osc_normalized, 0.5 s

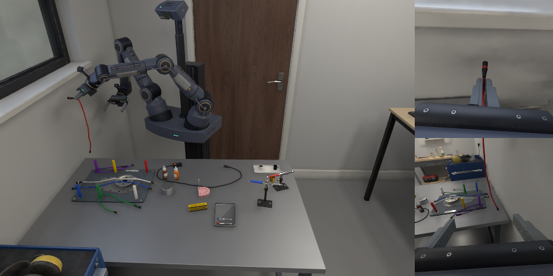R 237 -385 244, 90 30 -33, 32 -95 1, 110. L 524 -313 443, 25 -76 -61, -95 -31 0, 5. Base. Camera 1440 993 972, -76 -43 -49, -48 88 -3

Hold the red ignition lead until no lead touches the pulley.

[0.000, 0.000, 0.000, 0.000, 0.000, 0.000, -1.00, -0.002, -0.024, -0.137, -0.001, -0.004, 0.000, 1.00, 0.000, 0.000, 0.000]
